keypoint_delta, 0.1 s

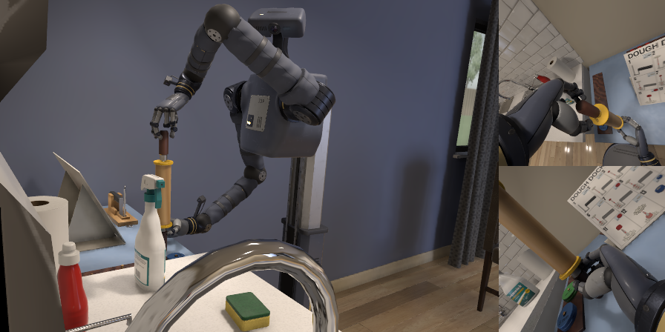R -257 464 1284, -5 3 -100, -99 -16 4, 22, tips 16 28 124, 21 65 126, 6 66 126, -11 63 121, -28 61 109. L -259 137 1280, -1 100 1, 57 0 82, 43, tips 15 -18 124, 24 -76 125, 6 -76 126, -10 -40 66, -21 -39 59. Base. Camera 535, 1 17 99, 100 -7 0

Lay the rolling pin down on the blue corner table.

R502504502485500501515505500t500529489i499481493m500493498r500497499 L501500501500501501502501500t500500500r500500499l500500499 B500500500
